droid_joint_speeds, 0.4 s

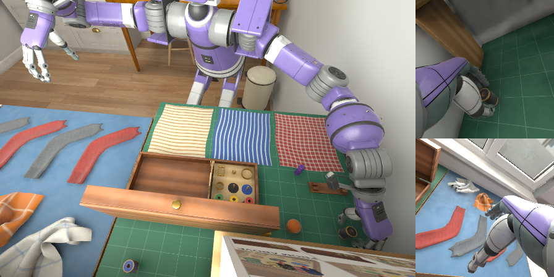R joints 129 69 -54 114 -99 98 -139, 497 -295 1038, 0 0 -100, 100 0 0, 96, tips 15 -12 123, 21 106 124, 4 106 125, -13 107 122. L joints 91 69 -47 61 53 -60 35, 579 632 797, 2 3 -100, -74 -67 -4, 41, tips 15 -19 124, 24 -75 126, 6 -76 125, -10 -40 66. Torso joints 271. Base. Camera 818 304 1379, -55 -21 -81, -36 93 0

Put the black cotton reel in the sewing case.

[0.00, 0.00, 0.00, 0.00, 0.00, 0.00, 0.00, 0.00, 0.000, 0.000, 0.000, 0.000, 0.000, 0.000, 0.000, 0.000, 0.000, 0.000, 0.000, 0.000, 0.00, 0.00, 0.00, 0.00, 0.00, 0.00, 0.00, 0.65, -0.001, -0.009, 0.000, 0.000, 0.010, -0.003, 0.000, 0.009, 0.000, 0.000, 0.000, 0.000, 0.000, 0.000, 0.000, 0.000]
